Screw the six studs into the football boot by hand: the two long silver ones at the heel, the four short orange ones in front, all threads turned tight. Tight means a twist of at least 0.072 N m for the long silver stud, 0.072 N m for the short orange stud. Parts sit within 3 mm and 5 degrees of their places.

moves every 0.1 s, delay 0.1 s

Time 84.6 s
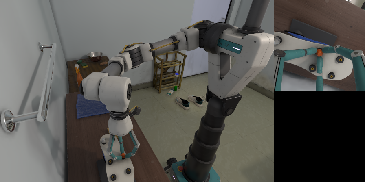C533 R487630341500600500526500403016t500486698i513507699m488507699e495565429

Ri504503500m495503500
Rt500496501m496502500
R502499500500494500500i502501500
R502499500500483500500
R502499500500467500500t500499500
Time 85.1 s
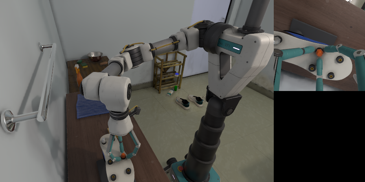C533 R487630341500600500532500405027t500480699i517510699m483510699e495565429

R501499499500450501500
R501499499500437501500
R501500499500431501500
R502499500500428500500
R501499500500427500500
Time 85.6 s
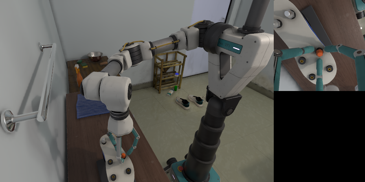C533 R487630341500600500591500458028t500480699i518510699m483510699e495562429

R501499499500426500500
R501499499500426500500
R502499499500426500500
R502499499500427501500
R502499499500427500500
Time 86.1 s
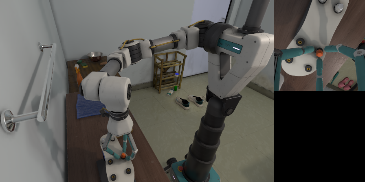C533 R487630341500600500583500556028t500480699i518510699m483510699e494559429

R502499500500427500500
R501499500500426500500
R501499500499426500500
R501499500499426500500
R501499499499427500500
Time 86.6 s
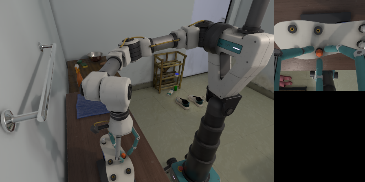C533 R487630341500600500495500600028t500480699i518510699m483510699e494556430

R501499499500427500500
R501499499500427500500
R502499499500426500500
R502499500500426500500
R501499500500426500500
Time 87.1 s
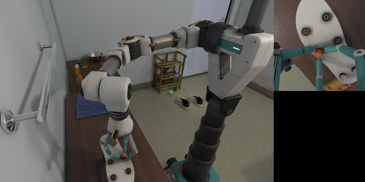C533 R487630341500600500412500548028t500480699i518510699m483510699e494555429

R501499500500427500500
R501499499499427500500
R501499499499427500500
R501499499500432500500t500505500i496498500m504497500
R502499500500443500500t500510500
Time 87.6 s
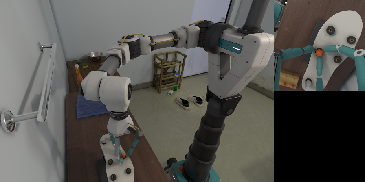C533 R487630341500600500413500451026t500481699i517510699m483510699e493553430

R502499499500460500500t500504500i496498500
Rt500504500i496498500m504498500
R501499499500496500500t500499500i496498500m504498500
R501499500500513500500t500501500i499500500m501500500
R501499499500530500500t500507497i492495496m509495496
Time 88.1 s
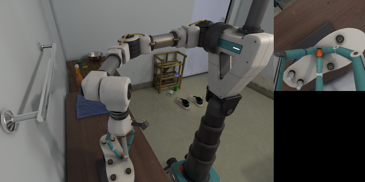C533 R487630341500600500431500428015t500486700i512507699m488507700e493553429

R501499500500548500500t500512496i487492494m514492494
R501499499501560500500t500513495i485491493m516490493
R501499499501567500500t500513495i484491493m516490493
R502499499501570500500t500514495i482491493m517489493
R502499499500571501500t500516494i480490491m519488491
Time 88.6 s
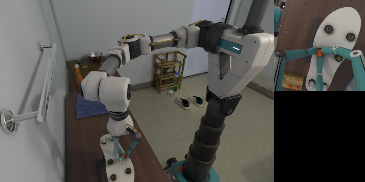C533 R487630341501600500400501498011t500488698i510506698m490506699e494554429

R501498500500571501500t500518493i477488490m522486489e500506501
R501498500500571500500t500518493m523486489
R501499500500571500500
R501498500500572500500
R501498500500572500500
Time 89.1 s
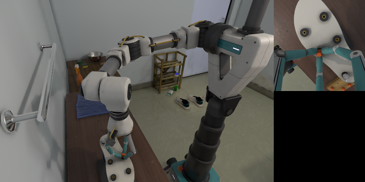C533 R487630341500600500443500582010t500489698i510506698m490506699e494556430

R501498500501572500500
R501499500501571500500
R502499499501571500500
R502498499500571500500
R502498500500571500500
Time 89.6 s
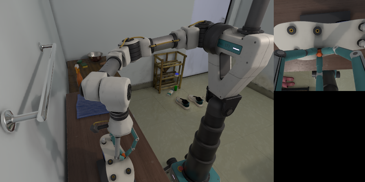C533 R487630341500600500538500592010t500489698i510506698m490506699e494557429

R501498500500571500500
R501498499501571500500e502508499
R502498499501571500500
R502499499501572500500
R502499499500572500500
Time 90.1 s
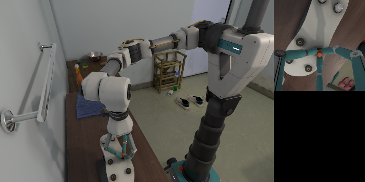C533 R487630341500600500598500519010t500489698i510506698m490506699e494560429

R502498499500571500500
R501498500500571500500
R501498499501571500500
R501498499501565500500
R501498499501555500500
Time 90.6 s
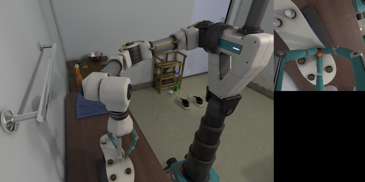C533 R487630341500600500570500429010t500489698i510506698m490506699e495562429

R502498499500540500500t500509497i488494495m512492495
R502498499500525500500t500501500i499500500m499500500
R502498499500513500500t500499500i501500500
Rt500499500i501501500m499501500
R501499499t500498500i501501500m499501500
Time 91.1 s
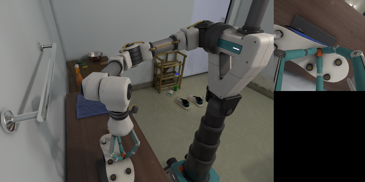C533 R487630341500600500539500408015t500486699i512507699m489507699e495563429

Rt500498500i502502500m498501500
Rt500495500i504503500m495502500
hold
Rt500496500i503502500m496502500
R502499500500496501500t500498501
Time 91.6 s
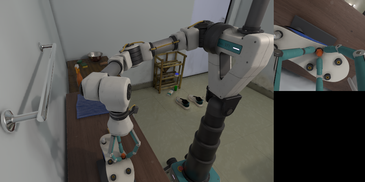C533 R487630341501600500539500408026t500481699i516510699m483510699e495563429

R502499500500486501500i501500501
R502499500500472500500
R501499500500455500500
R501499499500441500500
R501499499500433500500
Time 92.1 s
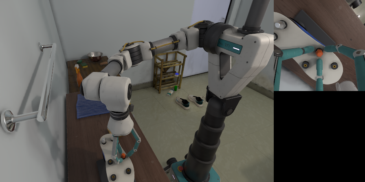C533 R487630341500600500574500432028t500480700i517510700m482510699e495562429

R501499499500434500500t500505500i495498500m503498501
R501499499500444500500t500506500i495497500m508495501
R502499500500458500500t500506500i495497500m504498500
R501499500500475501500t500505500i496497500m505497500
R501499500500492501500t500505499i493496498m506496498
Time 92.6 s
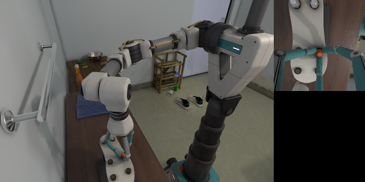C533 R487630341500600500600500498015t500486700i512507700m488507700e494560429

R501499499500509500500t500512496i485491494m515491494
R501499499500525500500t500518492i478487489m523487489
R501499499500541500500t500515494i481489491m519489491
R502499499500554500500t500513495i482490492m517489492
R502498499500561500500t500515494i479488490m520487490
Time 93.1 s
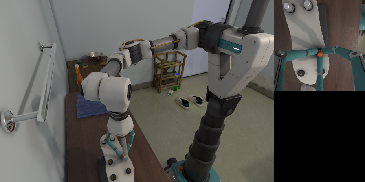C533 R487630341500600500593500463010t500489699i510506699m490507699e495561429

R502498499500563500500t500516494i477488490m521486490
R502498499500560500500t500517493i477487489m522486489
R501498499500555500500i476487488m523486489e502509499
R501498499500547500500m522485489
R502498500500538500500t500518493i473489488m521483489
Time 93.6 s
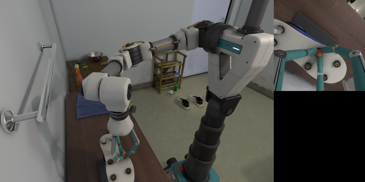C533 R487630341500600500538500407010t500489698i512503699m492508699e495564429

R502498500500529500500
R502498500500520500500t500519493i471491487m520481489
R502498499501512500500
Ri470493488m518479489
hold
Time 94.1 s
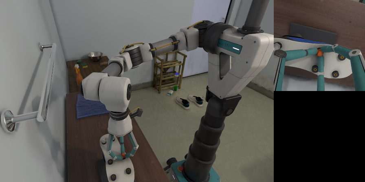C533 R487630341500600500511500401011t500489698i513502699m493509699e495565429

Ri469495487m517478489
hold
Rt500515494i474495490m515481491
R503498499500498500500t500506498i489498497m506492497
R503498499500496500500t500499500i501500500m500501500
R503497499500493500500t500499500i501501500m499501500
R502496500500492500500t500499500i501501500m498501500
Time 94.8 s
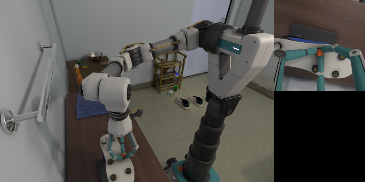C533 R487630341500600500513500401014t500487699i514503700m492510699e495564429

R502493500500493500500t500498500i501501500
R502488500500495500500t500496500i504503500m496502500
R502480504500490501500t500494500i504505500m493501500
R501475511500481501500i502505500
R501477527500467500500m495499501
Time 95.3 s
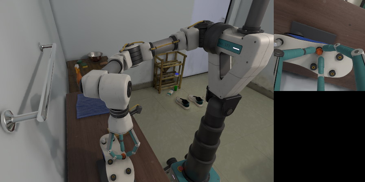C533 R487626341500600500524500403025t500481699i518507700m486511699e494562430

R501485545500454500500i500502500
R501496562500444500500
R501504572500438500500
R501511577500436500500
R502517578501435500500
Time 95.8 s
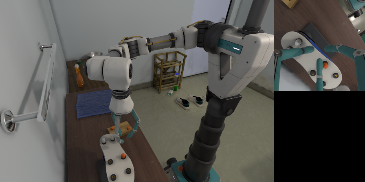C533 R487623362499600499580500440028t500480699i518510700m483511700e492560454

R503522577501434500500
R503526575501434500500
R502533572501434500500
R502539569501434500500
R502544560501435500500
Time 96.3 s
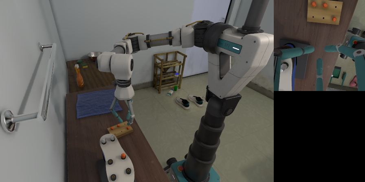C533 R487633393500600499596501527028t500480699i518510700m483511700e498562484

R502548550501437500500
R502548537501442500500
R502545525500448500500
R501536514500459500500
R501527507500469500500
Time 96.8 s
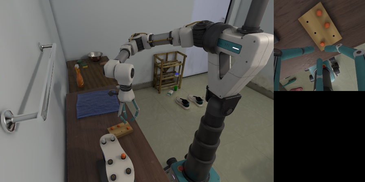C533 R487652411500600500546500589028t500480699i518510700m483511700e505567497

R501516502500481500500
hold
hold
hold
hold
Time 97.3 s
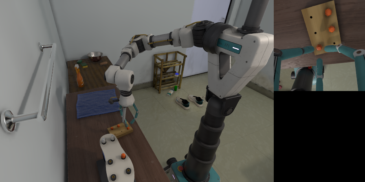C533 R487658412501600500526500597028t500480699i518510700m483511700e505568497

R501503499500499501500
R501508499
R501514499
R501517499500499500500
R501517499
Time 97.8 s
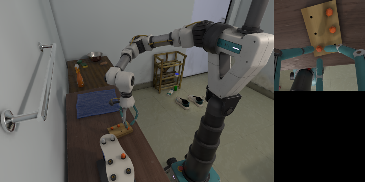C533 R487662412500600500525500597028t500480699i518510700m483511700e505570496

R502516499t500501501i497499500m503498500
R502512500t500507501i495498500m505496500
R501509500t500509501m505497500e500500500
Rt500506500i495497500m505497500e500499500
Rt500502499i498499499m502499499
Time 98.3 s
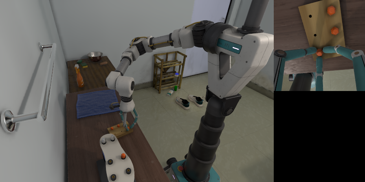C533 R487667412500600500524500597015t500487700i513508700m488507700e505571496

Rt500507497i492495497m509494497
Rt500512495i486492494m515491494
Rt500514495i482490493m518490493
hold
hold
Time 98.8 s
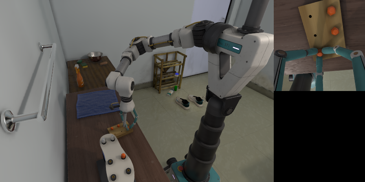C533 R487667412500600500525500597011t500490698i511507699m490506699e505571496

R501499499
R501497499
R501491499
R501484499
R501473499
R501463498500498500500
R500453492500490500500
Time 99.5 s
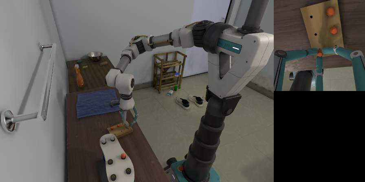C533 R487660411500600500524500597011t500490698i511507699m490506699e505568497

R499445485501479500500
R498441473501465500500
R496440461500453500500
R494444450500444500500
R492450442500439500500
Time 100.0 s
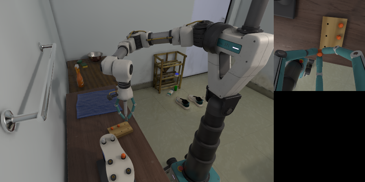C533 R485638401500600500476500597011t500490698i511507699m490506699e499559488

R491457435500436500500t500512496i484489493m518491492
R491462431500435500500e481478435
R491468429500435500500
R490473427500436501500
R490478426499436501500
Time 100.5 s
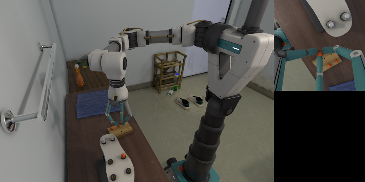C533 R481623373501600500409500542011t500490698i512506699m491506699e491551461

R490483426499436501500
R490488428499437500500i482491493m517490493
R491492433499439500500
R493497442499444501500
R494501452499451501500
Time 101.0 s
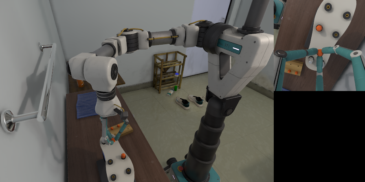C533 R476619345501600500409501459011t500490698i511506699m490506699e492548432

R496505465499461501500
R498507477499472501500
R499506488499483501500
hold
R501500498
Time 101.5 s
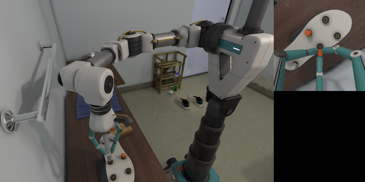C533 R475621336500600500431500428011t500490698i511506699m490506699e495548423

hold
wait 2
R502504500500498500500
R502510500500496500500
R502515500501495500500
R502516500501495500500
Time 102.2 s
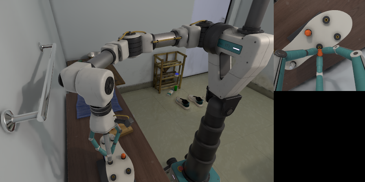C533 R475623336500600500433500425011t500490698i511506699m490506699e495550423

R502515500
R502513499
R501510499
R501508499
R501506499
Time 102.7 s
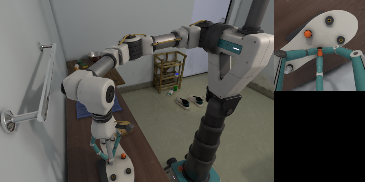C533 R475629336500600500436500423011t500490698i511506699m490506699e495552422

R501504500500502500500
R501502500500512500500
R501501499500525500500
R501501499500543500500i482492493m516489493
R501501499500558500500
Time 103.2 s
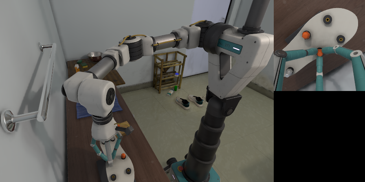C533 R475630336500600500425500434011t500489699i511506699m490506699e495553422

R501501499500569500500
R501501499500573500500
R501501499500575500500
R501501499501576500500
R500501500501576500500
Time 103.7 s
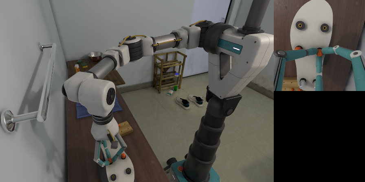C533 R475630336500600500402500522010t500489699i510507698m490505699e495554422

R500501500501576500500
R500501500500576500500
R500501500500576500500t500512496i483491493m518491493
R500501500500576500500
R500501500501576500500
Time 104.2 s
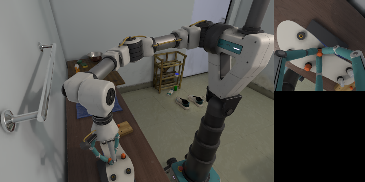C533 R475630335500600500470500595010t500489699i511506698m490506699e496554422

R501501500501576500500
R501501500501576500500e502509499
R501501500500576500500
R501501500500576500500
R501501500501576500500
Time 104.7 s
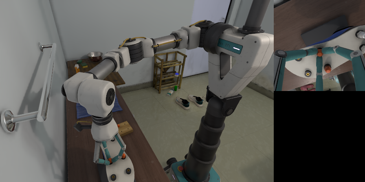C533 R475630335500600500567500574010t500489699i511506698m490506699e496557422

R501501500501576500500
R501501500501576500500
R501501500500576500500
R502501500500575500500
R502501500500575500500
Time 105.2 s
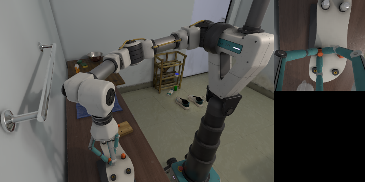C533 R475630335500600500598500479010t500489699i511506698m490506699e496558422

R502501500501576500500
R502501500500574499500
R502501499500564499500
R502501499500551500500
R502501499500533500500
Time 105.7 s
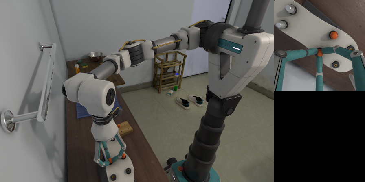C533 R475630336500600500537500407010t500489699i511506698m490506699e496560422

hold
hold
hold
hold
hold
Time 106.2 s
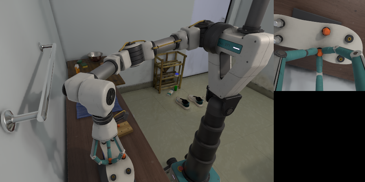C533 R475630336500600500516500401011t500489699i511506698m490506699e496560422

R502500499t500506498i491496497m509495497
R502499499501498500500t500499500i500500501m500500501
R502499499501496500500i501500500m499500500
R502500499500493500500t500499500i501501500m499501500
R502500499500485500500t500499499i502501499m499501499
R501499499500475500500t500498500i502502500m498502500
R501499499500459500500t500493500i505503500m495504500
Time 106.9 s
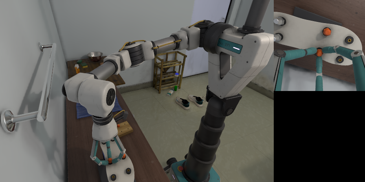C533 R475630335500600500527500404016t500486698i513507699m488506699e496559422

R501499499500445500500t500494501i503502501
R501499500500435500500i503502501
R501499500500431500500
R502499500500429500500
R502499500500429500500
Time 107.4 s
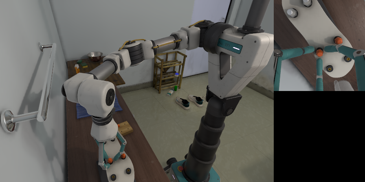C533 R475630335500600500588500452027t500480699i517510700m483510699e496558422

R501499499500428500500m499500500
R501499499499428500500
R501499499499428500500
R501499500499429501500
R501498500500429501500
